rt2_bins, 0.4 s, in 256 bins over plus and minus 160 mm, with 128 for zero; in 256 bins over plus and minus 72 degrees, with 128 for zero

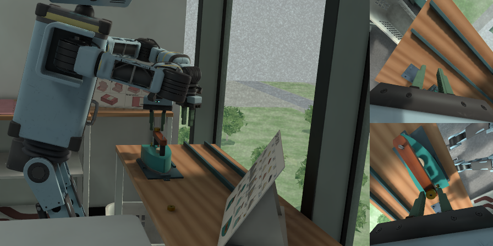R 326 23 952, 0 0 -100, -99 16 0, 31. L 471 209 934, 0 0 -100, 60 -80 0, 28. Base. Camera 160 -1873 1394, 14 97 -21, 99 -13 6

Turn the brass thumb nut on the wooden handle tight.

0 128 128 128 128 128 211 184 128 128 128 128 128 128 189 128 128 128
